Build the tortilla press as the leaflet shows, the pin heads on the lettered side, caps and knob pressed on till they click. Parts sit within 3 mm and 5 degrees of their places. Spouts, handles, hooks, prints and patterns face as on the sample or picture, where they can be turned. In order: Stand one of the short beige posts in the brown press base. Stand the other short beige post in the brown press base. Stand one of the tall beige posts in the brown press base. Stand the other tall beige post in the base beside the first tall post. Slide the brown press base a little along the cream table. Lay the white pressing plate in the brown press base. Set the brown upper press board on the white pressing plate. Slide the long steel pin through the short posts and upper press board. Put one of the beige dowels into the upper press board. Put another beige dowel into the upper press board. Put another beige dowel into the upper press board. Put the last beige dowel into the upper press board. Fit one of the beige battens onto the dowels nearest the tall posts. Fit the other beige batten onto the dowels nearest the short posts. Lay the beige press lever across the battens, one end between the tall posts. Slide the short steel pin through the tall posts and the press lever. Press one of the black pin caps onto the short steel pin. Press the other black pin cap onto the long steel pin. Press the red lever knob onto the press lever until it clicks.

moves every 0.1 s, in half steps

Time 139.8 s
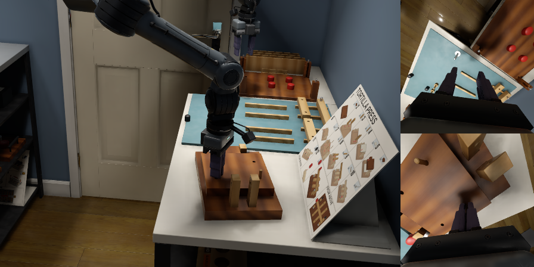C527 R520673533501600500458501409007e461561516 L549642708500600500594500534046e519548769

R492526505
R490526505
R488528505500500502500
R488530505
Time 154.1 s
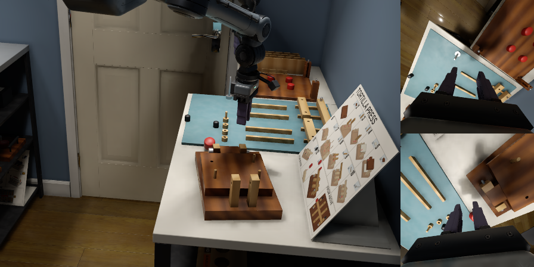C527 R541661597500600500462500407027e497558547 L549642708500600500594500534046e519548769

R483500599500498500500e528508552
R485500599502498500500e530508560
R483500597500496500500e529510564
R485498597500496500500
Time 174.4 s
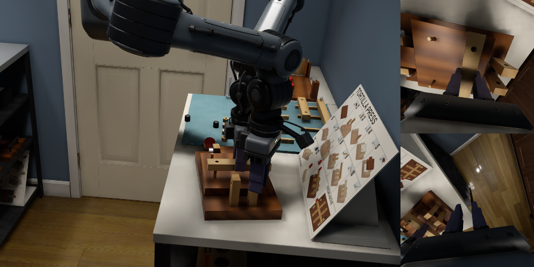C527 R538641471500600500458500409024e481546434 L534666534500600500508500400029e562561592

L494508498500504500500
L498510500
L500510500
L500510500
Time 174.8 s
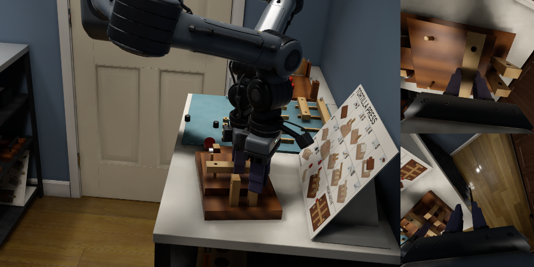C527 R538641471500600500458500409024e481546434 L534668534500600500506500400029e562562591

L498512502
L498516502
L498516502
L498516502
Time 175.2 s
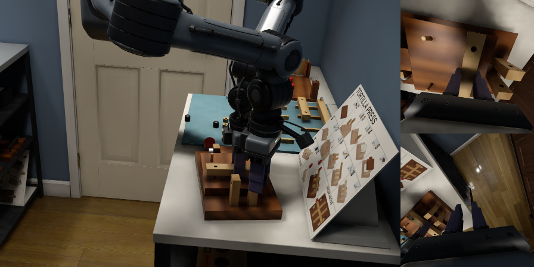C527 R538641471500600500458500409024e481546434 L534670534500600500507500400030e561563591

L498516502
L498516502
L498518502
L498518502
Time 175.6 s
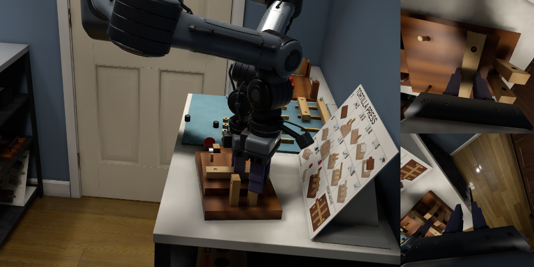C527 R538641471500600500458500409024e481546434 L534672534500600500506500400030e561565591

L498516502
L498516502
L496518504
L494518504
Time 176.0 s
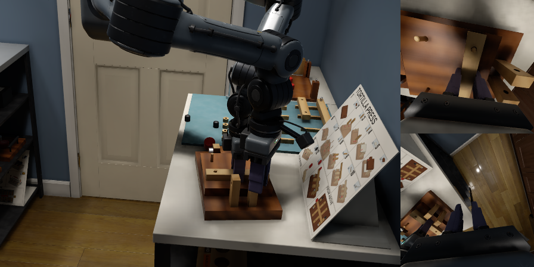C527 R538641471500600500458500409024e481546434 L534674534501600500506500400030e560566591

L494520504
L492524507e498522506
L492526507e499524508
hold
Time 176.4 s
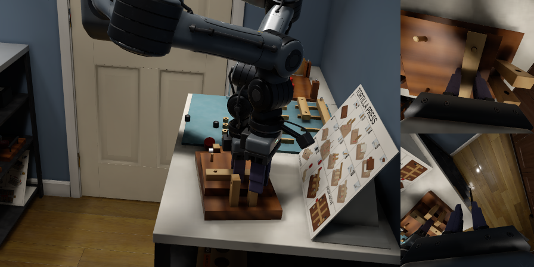C527 R538641471500600500458500409024e481546434 L534675534501600500506500400030e560568591

hold
L494522506
L496516504500498502500
L500508504500496502500
L504500502
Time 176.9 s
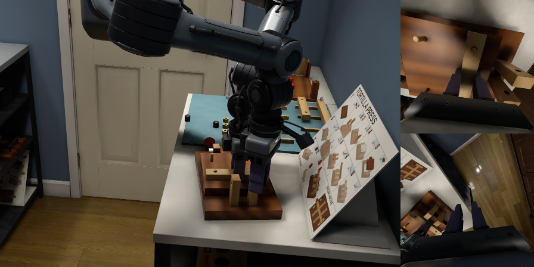C527 R538641471500600500458500409024e481546434 L534675534500600500506500400029e561568592

L508494501500494500500
L508492501
L504494498500498500515
L502496498
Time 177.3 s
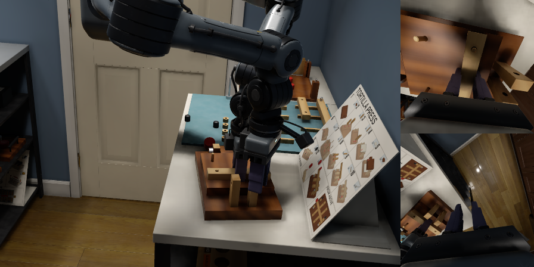C527 R537641471500600500458500409024e481546434 L535674535499600500509500400029e561568593

hold
hold
hold
hold
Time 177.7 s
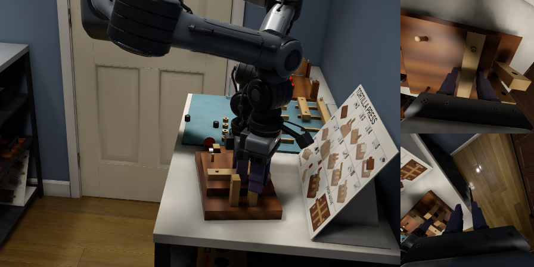C527 R538641471500600500458500409024e481546434 L535674534500600500509500400044e561567592

L500498500
L500484500
L500468502
L505450508500498500500
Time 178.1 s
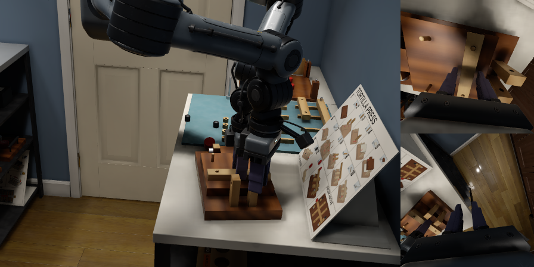C527 R537641471500600500458500409024e481546434 L535671534500600500509500400044e562565593

L509440517500494500500
L524458548500486500500
L538482577502478500504
L547494593502474500500e535486592
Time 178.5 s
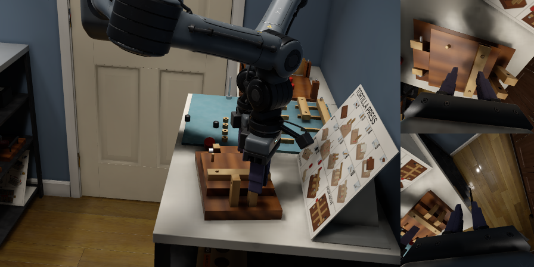C527 R538641471500600500458500409024e481546434 L540661545500600500519500402044e568560604

L549500593500474500500e529488596
L547502595500474500500e523490603
L545502595500474500500e515492601
L547502593500474500500
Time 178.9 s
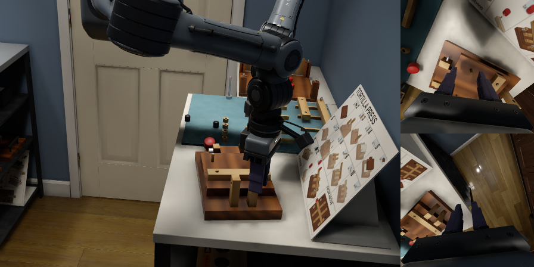C527 R538641471500600500458500409024e481546434 L550661563500600500537500407048e573557626

L547502595500474502500
L547502595500474502500
L547502595502474500500
L547502593502474500500e483488591
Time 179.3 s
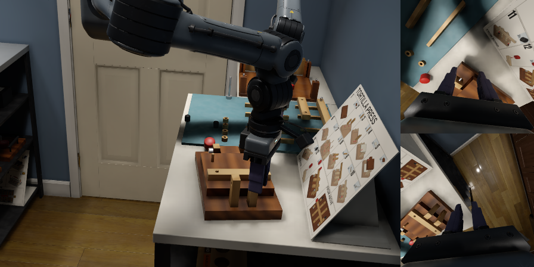C527 R538641471500600500458500409024e481546434 L561661587500600500557500418048e572556650

L547502593500472500500e476484590
L549500593500472500500
L547502595500474500500
L547502593500474500500
